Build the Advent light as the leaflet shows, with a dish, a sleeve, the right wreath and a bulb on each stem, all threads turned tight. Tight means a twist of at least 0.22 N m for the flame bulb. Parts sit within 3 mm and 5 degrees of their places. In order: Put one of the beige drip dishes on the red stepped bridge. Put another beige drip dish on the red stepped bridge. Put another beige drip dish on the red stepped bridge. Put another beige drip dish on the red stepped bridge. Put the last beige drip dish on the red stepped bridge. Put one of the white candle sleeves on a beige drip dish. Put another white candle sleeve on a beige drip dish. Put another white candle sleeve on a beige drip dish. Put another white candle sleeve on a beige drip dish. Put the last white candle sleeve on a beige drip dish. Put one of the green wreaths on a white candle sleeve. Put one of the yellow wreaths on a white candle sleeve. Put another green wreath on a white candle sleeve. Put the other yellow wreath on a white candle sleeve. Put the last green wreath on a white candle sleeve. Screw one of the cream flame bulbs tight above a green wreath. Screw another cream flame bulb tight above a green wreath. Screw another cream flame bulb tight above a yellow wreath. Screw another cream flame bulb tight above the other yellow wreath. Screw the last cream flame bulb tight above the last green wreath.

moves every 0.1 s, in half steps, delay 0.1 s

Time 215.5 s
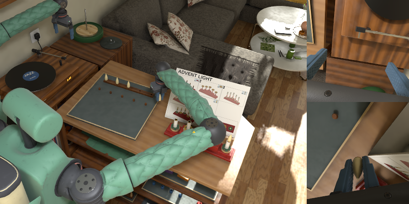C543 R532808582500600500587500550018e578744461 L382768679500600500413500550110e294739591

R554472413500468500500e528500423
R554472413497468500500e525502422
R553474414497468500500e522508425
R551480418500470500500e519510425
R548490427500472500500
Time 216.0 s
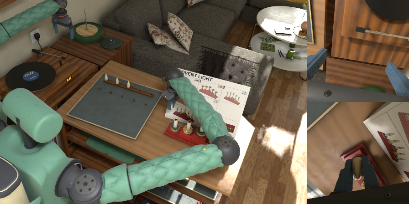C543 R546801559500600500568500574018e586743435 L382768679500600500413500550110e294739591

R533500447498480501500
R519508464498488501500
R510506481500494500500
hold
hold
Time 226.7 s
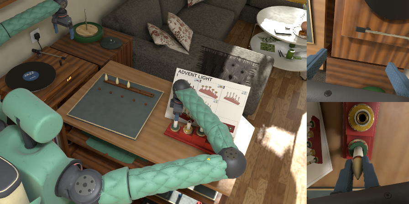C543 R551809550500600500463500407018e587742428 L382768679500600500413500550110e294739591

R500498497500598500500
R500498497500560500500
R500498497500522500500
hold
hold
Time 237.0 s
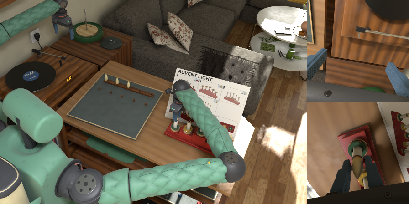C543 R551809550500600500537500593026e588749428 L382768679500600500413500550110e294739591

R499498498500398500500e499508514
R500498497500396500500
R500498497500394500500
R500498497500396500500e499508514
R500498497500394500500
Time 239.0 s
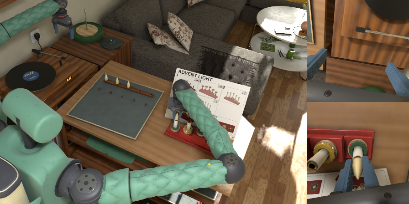C543 R551809550500600500409500541018e588751428 L382768679500600500413500550110e294739591

R500498497502604499500
R500498497502604499500
R500498497500604500500e498498515
R500498497500602500500
R500498497502606499500e498496513
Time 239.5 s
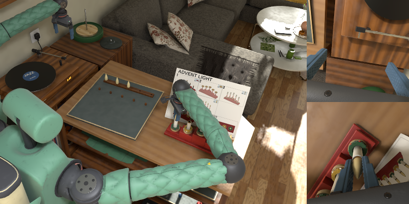C543 R551809550500600500474500597018e588750428 L382768679500600500413500550110e294739591

R500498497500604500500
R500498497500602500500e498496513
R500498497500606500500
R500498497500604500500
R500498497500604500500e498496513
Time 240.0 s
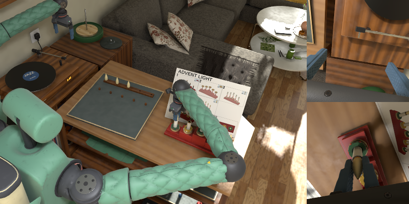C543 R551809550500600500574500567018e588748428 L382768679500600500413500550110e294739591

R500498497500604500500
R500498497499604498500e496490517
R500498497499604498500
R500498497500602500500
R500498497500604500500e498496513
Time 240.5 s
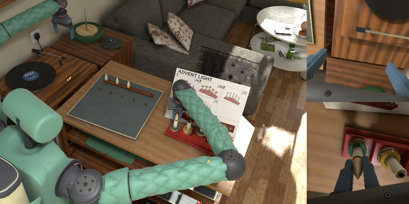C543 R551809550500600500597500474018e587746428 L382768679500600500413500550110e294739591

R500498497500600500500
R500498497500580500500
R500498497500552500500
R500498497500542500500
R500498497498540501500e498496515
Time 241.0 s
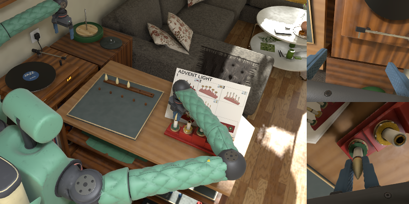C543 R551809550500600500556500417018e587745428 L382768679500600500413500550110e294739591

R500498497498540501500
R500498497500542500500
R500498497500542500500
R500498497500538500500
R500498497500524500500
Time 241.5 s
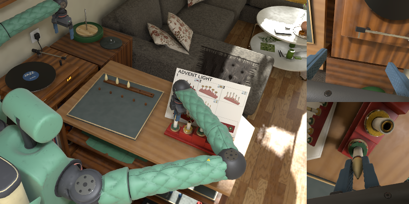C543 R551809550500600500522500402018e587744428 L382768679500600500413500550110e294739591

R500498497500510500500
hold
hold
R500498497500502500518
hold
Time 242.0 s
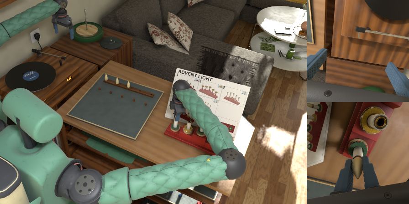C543 R551809550500600500515500401018e587744428 L382768679500600500413500550110e294739591

hold
hold
R500486497500498500500
R500466497500492500500
R502442499500486500500e495480510
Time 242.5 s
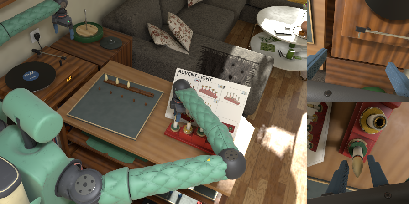C543 R551807550500600500517500402036e587743428 L382768679500600500413500550110e294739591

R500418500500480500500e492470512
R485426516500476500500e489472533
R462464544500474500500e485484568
R446496569500472500500e479492598
R439514577500474500500e476500603
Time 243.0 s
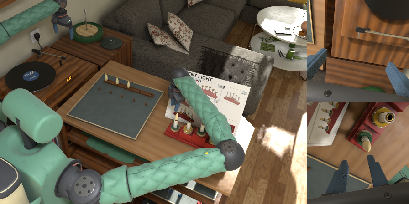C543 R546793557500600500537500407036e585737434 L381768679500600500413500550110e294739591

R439520577500474500500e473506603
R438520575502472499500e470510603
R438518572503472500500e466510601
R440520574501474502500
R440520577500474500500
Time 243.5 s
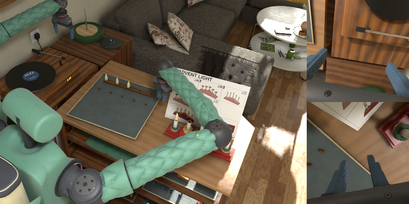C543 R527800581500600499562500421036e576737464 L382768679500600500413500550110e294739591

R441520575502474499500
R438520575503474500500
R438518575501474502500
R438518575501472502500e441516594
R440518577502472499500e436518593
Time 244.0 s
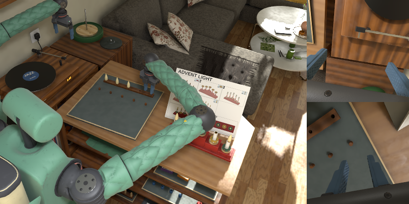C543 R512806600500600499578500437036e566740483 L382768679500600500413500550110e294739591

R440520577502474499500e433524590
R438522578503474500500e430534590
R441518575503474500500e428530584
R440518574500472500500
R441520573500474500500
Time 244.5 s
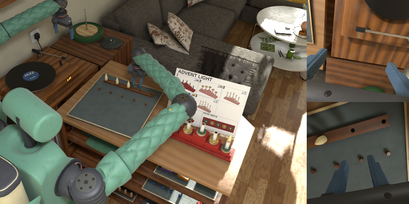C543 R493812625500600499593500462036e545745509 L382768679500600500413500550110e294739591

R446522566503476500500
R457520554503480500500
R471516536503486500500
R485508519503492500500
R495502504
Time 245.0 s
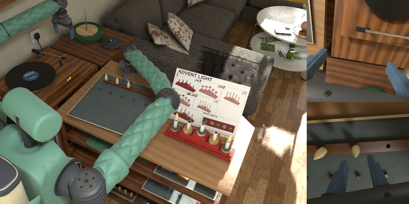C543 R482818638500600500597500478036e532750520 L382768679500600500413500550110e294739591

hold
hold
hold
R501516502
R501536502
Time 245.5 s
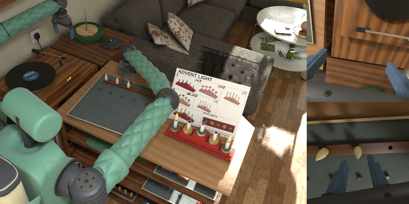C543 R482819638500600500598500478036e532750521 L382768679500600500413500550110e294739591

R501546502
R500544500
R500536497
R502524496
R502510496
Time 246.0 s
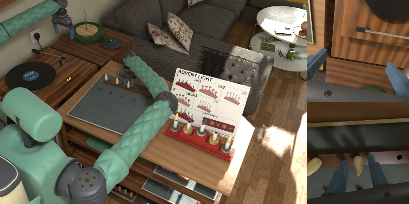C543 R482831639500600500597500478036e531757522 L382768679500600500413500550110e294739591

R500500497
hold
R500496497500500500473
hold
hold
hold
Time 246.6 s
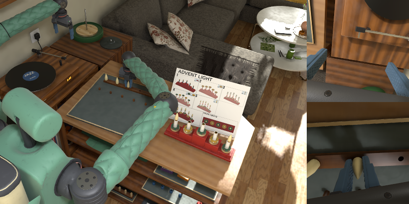C543 R482832639500600500597500478018e531758522 L382768679500600500413500550110e294739591

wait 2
R502474499500492500500
R506452492500484500500
R528442471500476500500
R552446447500470500500
R570454434500468500500
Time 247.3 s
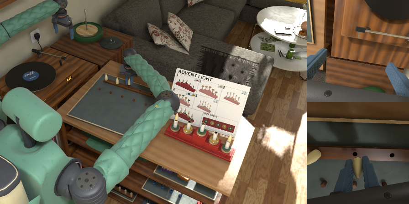C543 R485824636500600500599500489018e534754519 L382768680500600500413500550110e294739591

R577458427500466500500
R576464426498466501500
R576464426498466501500e557488440
R576462426498466501500e555490436
R577462424498464501500e553496436
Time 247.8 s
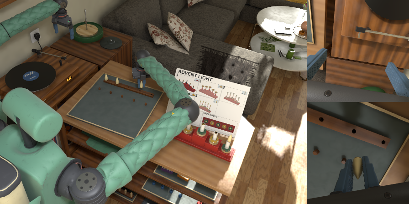C543 R507812616500600501597500524018e558746496 L382768679500600500413500550110e294739591

R577464424499464498500
R579462423499466498500
R577462424498466501500
R576466426498466501500
R574468427500466500500
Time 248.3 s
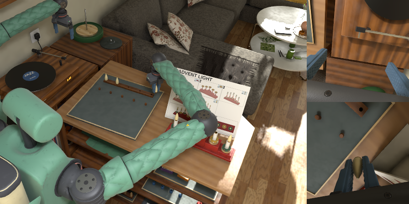C543 R526804598500600500585500552018e570744478 L382768679500600500413500550110e294739591

R577470424500466500500e533500434
R579476423500466500500e532502430
R579480423500466500500e529506430
R580486422497466500500
R579488423497466500500
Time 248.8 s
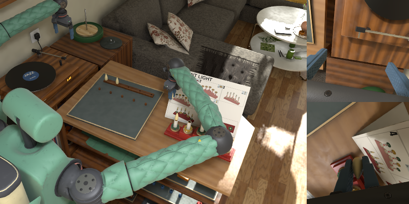C543 R547797577500600501564499577018e581744454 L382768679500600500413500550110e294739591

R579490423500466500500
R579492420500466500500
R582492421500466500500e516514427
R579492423500466500500e512508434
R579492423500466500500
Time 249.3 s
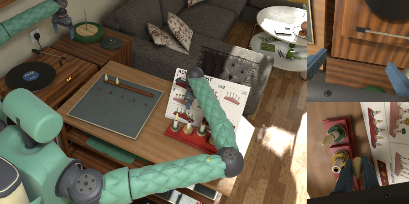C543 R571795554500600500533500595018e588747426 L382768679500600500413500550110e294739591

R580492422500466500500
R582492421499466498500
R580492422499466498500
R576498426500466500500e501510446
R570502431500470500500e499508450
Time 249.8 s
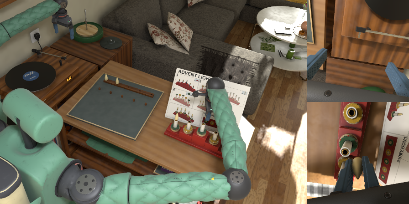C543 R593793534500600500500500600018e589752405 L382768679500600500413500550110e294739591

R549506449500478500500
R529510469499484498500
R514508485
hold
hold
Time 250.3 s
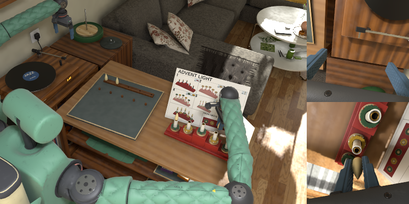C543 R604796524500600500485500599018e589753398 L382768679500600500413500550110e294739591

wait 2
R499496498
R497496500
hold
R497496500
hold
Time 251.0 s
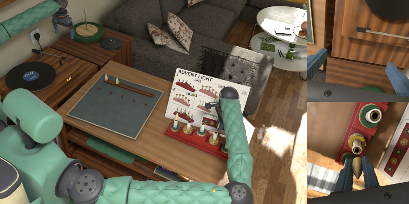C543 R603796524500600500485500599018e589753398 L382768679500600500413500550110e294739591

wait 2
R493502498
R489508496
R489512496
R492514497
R495514497
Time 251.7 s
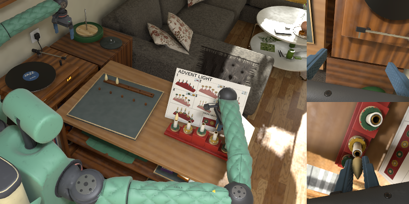C543 R601798524500600500485500599018e589754398 L382768679500600500413500550110e294739591

R497512497
R499508498
R499506498
hold
R499502498501508502500
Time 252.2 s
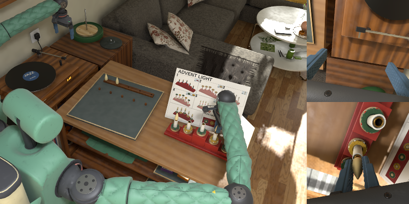C543 R601802524500600500485500599018e589755397 L382768679500600500413500550110e294739591

R499500498501546502500
R499498498500586500500e501496513
R499496498500602500500
R499496498500608500500
R499496498500610500500e502496517
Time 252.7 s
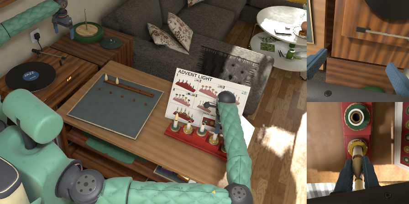C543 R601802524500600500538500593018e589755397 L382768679500600500413500550110e294739591

R499496498500610500500
R499496498500608500500
R499496498500606500500e501498513
R499496498500608500500
R499496498500610500500
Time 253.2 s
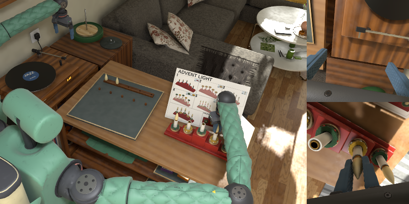C543 R601802524500600500599500515018e589754397 L382768679500600500413500550110e294739591

R499496498500608500500e502498517
R499496498500610500500
R499496498500610500500e501494513
R499496498500608500500
R499496498500606500500
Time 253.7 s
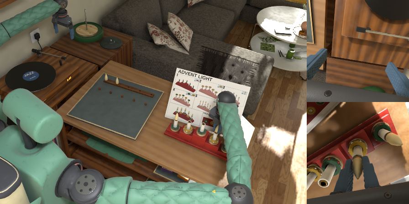C543 R601802524500600500562500422018e589754397 L382768679500600500413500550110e294739591

R500496500500610500500e501496520
R500496500500608500500
R499496498500610500500
R499496498500608500500e501496520
R499496498500608500500
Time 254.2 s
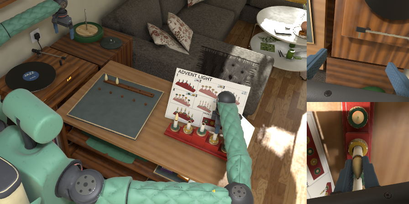C543 R601802524500600500455500411018e589753397 L382768679500600500413500550110e294739591

R499496498500608500500
R499496498500600500500e501496520
R499496498500564500500
hold
hold
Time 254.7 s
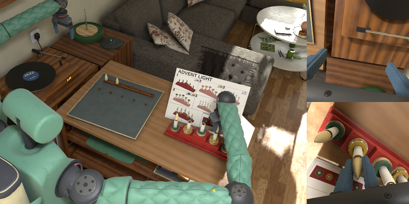C543 R601803524500600500405500469018e589752397 L382768679500600500413500550110e294739591

R499496498500500500500
R499496498500500500510
R499496498500500500508
hold
hold
R499496498500492500500
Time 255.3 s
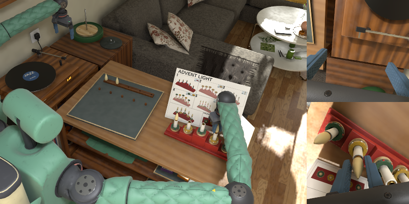C543 R601802524500600500405500469026e589752397 L382768679500600500413500550110e294739591

R499498498500456500500
R499498498500416500500
R499498498500398500500e502500517
R499496498500396500500
R499494498500396500500
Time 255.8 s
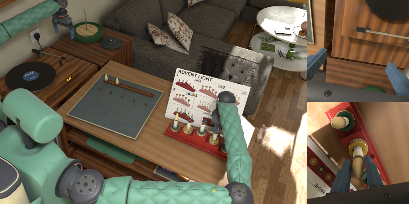C543 R601802524500600500449500414026e589753397 L382768679500600500413500550110e294739591

R499498498500394500500e502502517
R499498498502396499500
R499496498502394499500
R499496498500392500500e502500517
R499498498500396500500
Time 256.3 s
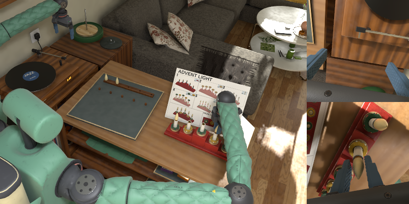C543 R601802524500600500537500407026e589754397 L382768679500600500413500550110e294739591

R499496498500396500500
R497498497500396500500e502502517
R499496498500396500500
R499496498500396500500
R499498498500394500500e502502517
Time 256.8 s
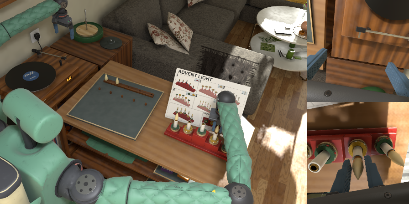C543 R601802524500600500598500480026e589754397 L382768679500600500413500550110e294739591

R499496498500394500500
R499496498500396500500
R499496498500394500500e502504514
R499498498500394500500
R499498498500394500500e501500510
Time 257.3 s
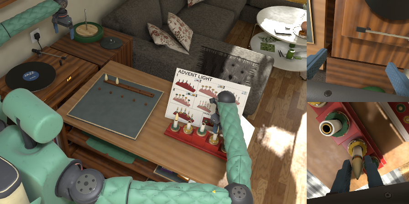C543 R601802524500600500569500573026e589755397 L382768679500600500413500550110e294739591

R500498497500396500500
R499494498500394500500
R497496497500396500500e502500517
R499498498500396500500
R499496498500394500500
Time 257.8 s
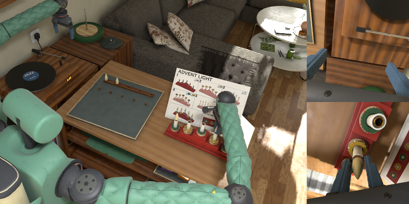C543 R601802524500600500477500597026e589755397 L382768679500600500413500550110e294739591

R499498498500394500500e502502517
R499496498500394500500
R499496498500400500500
R499496498500438500500
R499498498500480500500
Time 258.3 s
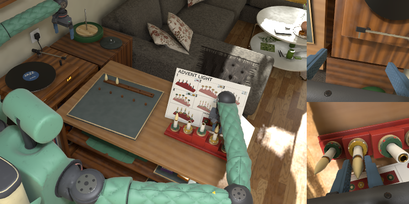C543 R601802524500600500408500538026e589756397 L382768679500600500413500550110e294739591

hold
R499496498500500500483
R499496498
hold
hold
hold
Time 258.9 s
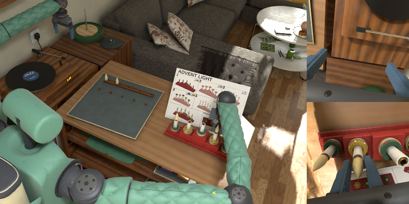C543 R601802524500600500406500535026e589756397 L382768679500600500413500550110e294739591

hold
hold
hold
R499496498500508500500
R499496498500544500500e501494513
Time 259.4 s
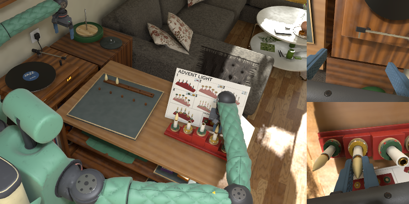C543 R601802524500600500406500535018e589756397 L382768679500600500413500550110e294739591

R499496498500584500500
R499496498500602500500
R499496498500604500500e502498517
R499496498500606500500
R499496498500604500500
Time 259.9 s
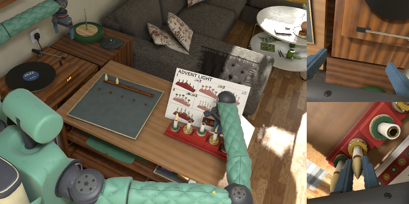C543 R601802524500600500462500593018e589756397 L382768679500600500413500550110e294739591

R499498498500606500500e501496513
R499498498500606500500
R499498498500606500500
R499498498500606500500
R499498498500606500500e502498517
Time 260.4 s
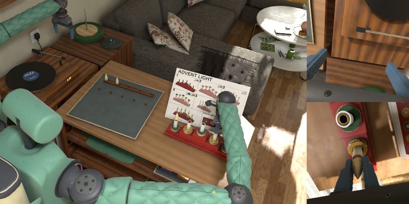C543 R601803524500600500558500581018e589755397 L382768679500600500413500550110e294739591

R499498498500604500500
R499498498500604500500e501494513
R499498498500604500500
R500498500500604500500
R500496500500604500500
